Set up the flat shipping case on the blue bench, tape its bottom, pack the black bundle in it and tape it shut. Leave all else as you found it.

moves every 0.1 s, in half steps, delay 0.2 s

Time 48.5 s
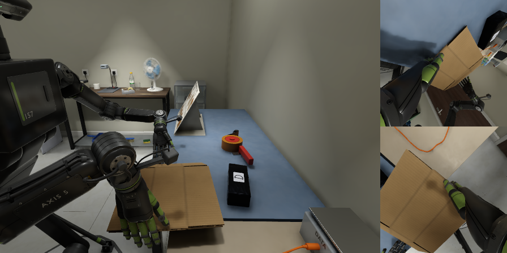C522 R474590357501558581516580443030t555604575i527644597m505653603r482645597l460622586e405561294 L470593447505471404483405528028t555396574i526360601m505347602r483355598l460376584e388577512

R494490544l501497504
R494500536l501498503
L496502479
Rl500497504 Lm497501502
Ri500496505l500497503
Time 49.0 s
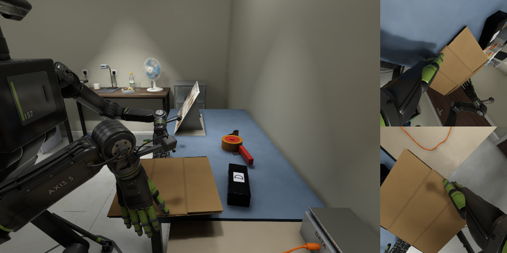C522 R473586361502559581517580442029t556604574i527641599m505653602r482645597l460623585e408560295 L470593447505472404483405527028t555396574i526360601m505347602r483355598l460376584e388577512

R496510526 Lm497501502
R496506536i499496504l500495505
R494500546i499496504l500495505 L496504479m497500501
R495498550t498500500l500496504 L497504477
R495500550i499498503 Lm496501501
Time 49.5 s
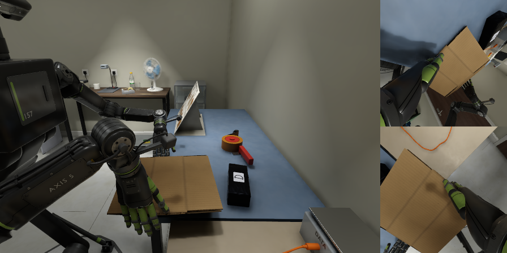C522 R473585362502559581518579442029t557604574i527641599m505653602r482645597l460623585e409560296 L470593447505472404483405527028t555396574i526360601m505347602r483355598l460376584e388577512

R497508542t497501501l500497503
Rt494502501l500497503 L497504477m496501500
Rt497501501i499497504l500497502 Lm496501501
Rt496501501i499497504l500497502 Lm496500500
R496520528i499497504l500497501 Lm496501501
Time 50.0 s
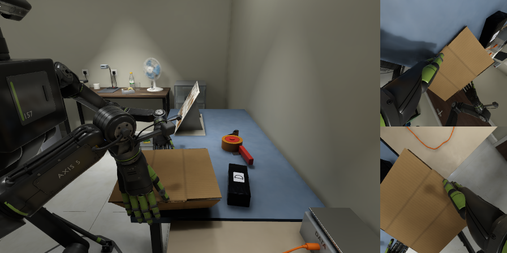C522 R473581366502560580518578441030t557604574i527643597m505653602r482645597l460623586e411559298 L470593447505472404483405526028t555396574i526360601m505347603r483355598l460376584e388577512

R496514538i499495506l500498500 Lm496500499
R496510546t495501501l499499499 L497506477
R493506550t495501501l499501498 L497506475m496500499
R493508550i499492509l499502497 Lm496502501
R493514539i498491509l499502497
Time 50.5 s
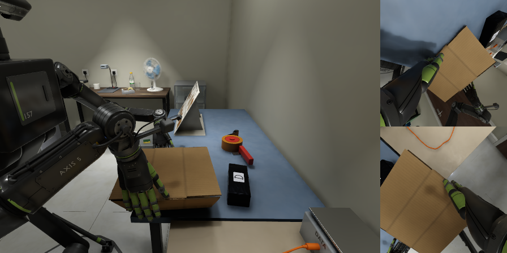C522 R473580369504560580518578441032t557604574i527647593m505654602r482645597l460621586e413559300 L470593446505472404483405526029t555396574i526360601m505346601r483355598l460376584e388577512

Ri498491509l499502497 Lm496500500
R495524523t494501502m499499501r500499501l500500501 Lm496499499
Ri499494507l501501501
R494522525514494509500t493501503
R494506546503498505500m500499501l501499503 L498508491483504502500m496503504
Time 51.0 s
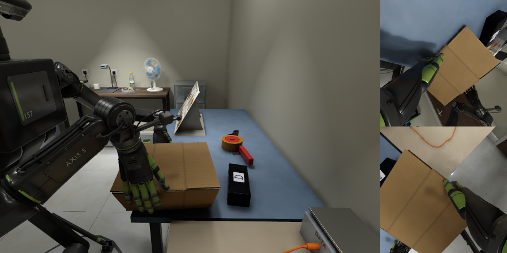C522 R472578372505560580519578440029t557604573i527642597m504654601r483645597l459624583e414559301 L470593446505472404483405527028t555396574i526359601m504346599r483355598l460376584e388577512

R493492568494500501500t492501503l500498503 L499510504m496503505
R493490580491500502500i498494507e549484550 L499508506m496499500
R491492578491500504500i498496504m500501500l501498503e547472547 L497502503485502501500m496500501
R489500577491500504500t492503500i499498502l501498503e544472551 Lm496500501
R490506574491500504500l501499501e542470552 L495500497m497500501
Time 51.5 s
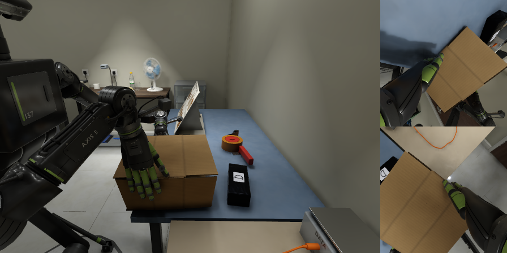C522 R472574384507569572520570431029t556602576i526639602m504653602r483645598l459624585e425554311 L471594448504468405483406531027t555396574i526359601m504348603r483355598l460376584e388578511

R491510570491500504500t492503499i499501499m500501499l501498501e537478557
R491514568491500502500t494503499i499502499m500501498e534478561 L495498495m497500500
R493518568491502502500t493503498i500502498l501500500e530476560 Lm497500500
R494520566489502502500t492504498e526484569 Lm497500500
R493522562489502502500i501501498m500501498l501501498e518498569 L497498497m498499499
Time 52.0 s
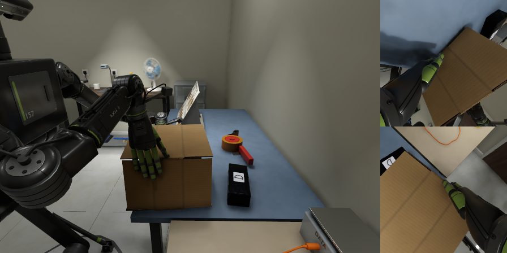C522 R470575403507578562522560423030t556603576i526641600m504654602r483645598l460621588e436546327 L470594449504465406483407534027t555396574i526359601m504349605r483355598l460376584e388579511

R491522558492502500500t503499499i501502498m500501498l500501497e515490563 L498498500496500501500
R493516539494500499500t503499500l500501497e511482535 L498498500498500500500m499498498
R497502512500500500500t504498500l499503495e506484510 L497496495504500501500i501497496m500498497
R499486477508500502500t504499500m501502497l499503496e498492473 L497494487512498501500
R502470451514500501500 L498492481520498500500i501497496m501497496
